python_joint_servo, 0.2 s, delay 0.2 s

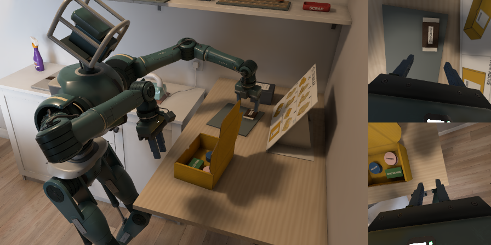R joints 124 50 -98 129 -77 89 -98, 365 -169 1097, 26 -2 -96, -8 -100 0, 30. L joints 111 47 -120 68 -86 83 -91, 570 429 1006, 7 24 -97, 95 -32 -1, 77. Torso joints 390. Base. Camera 692 -993 1726, -25 83 -51, 95 30 3
right.servo_j([2.170, 0.871, -1.711, 2.247, -1.335, 1.551, -1.713])
right.gripper.move(0.030)
left.servo_j([1.943, 0.815, -2.092, 1.180, -1.499, 1.451, -1.594])
left.gripper.move(0.077)
torso.move(0.390)
base.move(0.000, 0.000, 0.000)

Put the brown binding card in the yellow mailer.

left.servo_j([1.879, 0.780, -2.082, 0.939, -1.477, 1.462, -1.629])
